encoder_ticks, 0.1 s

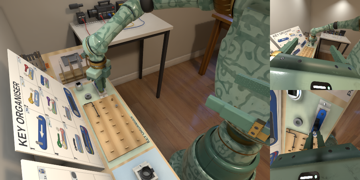R joints 63 66 -79 87 102 -84 -78, 449 -441 44, 0 0 -100, -83 -56 0, 14. L joints 22 28 -20 143 -120 65 -42, 341 18 354, 21 -97 -7, -97 -21 -12, 110. Torso joints 368. Base. Camera 613 134 577, -37 -63 -69, -87 50 1
2769,2800,1152,3042,3208,1088,1164,14,2303,2364,1821,3669,679,2788,1568,110,368,0,0,2048

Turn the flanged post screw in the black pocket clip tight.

2769,2801,1151,3044,3207,1089,1166,10,2303,2364,1821,3670,679,2788,1569,110,367,0,0,2048
